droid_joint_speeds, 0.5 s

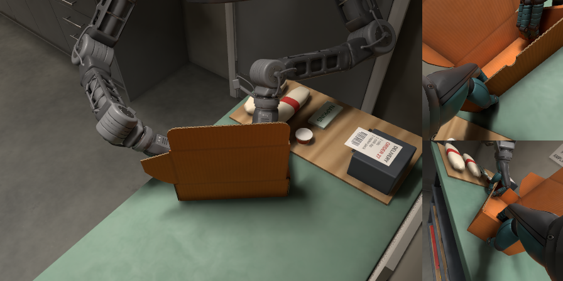R joints 28 39 -30 91 83 -75 -66, 521 -195 849, 6 10 -99, 7 99 10, 19, tips 15 35 123, 20 68 124, 4 69 124, -12 69 121. L joints 38 26 -66 109 18 -81 58, 480 16 837, -5 0 -100, -98 18 5, 0, tips 16 -37 124, 21 -49 125, 5 -48 123, -13 -47 122. Torso joints 355. Base. Camera 1120 -81 1608, -67 -3 -74, 5 100 -8

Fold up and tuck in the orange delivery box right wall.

[-0.07, -0.01, 0.10, -0.06, 0.18, 0.03, -0.15, 1.00, -0.001, 0.003, 0.001, 0.001, -0.007, -0.003, 0.000, -0.008, -0.002, 0.000, -0.006, -0.001, 0.00, 0.00, 0.00, 0.00, 0.00, 0.00, 0.00, 1.00, 0.000, 0.000, 0.000, 0.000, 0.000, 0.000, 0.000, 0.000, 0.000, 0.000, 0.000, 0.000, 0.000, 0.000, 0.000, 0.000]
